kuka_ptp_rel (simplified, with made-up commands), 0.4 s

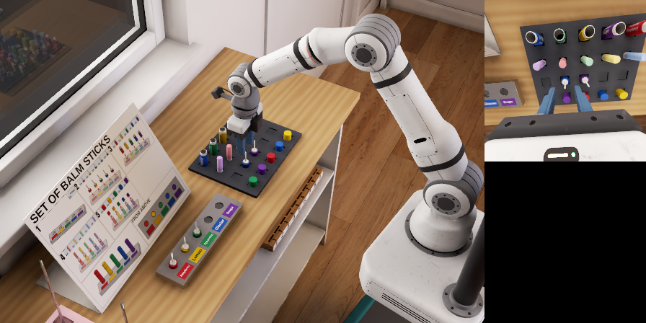R joints -10 32 99 0 49 1, 596 96 885, -1 0 -100, 16 -99 0, 36. Torso joints 437. Camera -202 1101 2148, 44 -54 -72, -78 -63 0

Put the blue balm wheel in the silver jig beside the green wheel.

PTP_REL {A1 -0.04, A2 0.32, A3 0.22, A4 -0.01, A5 -0.54, A6 0.05}
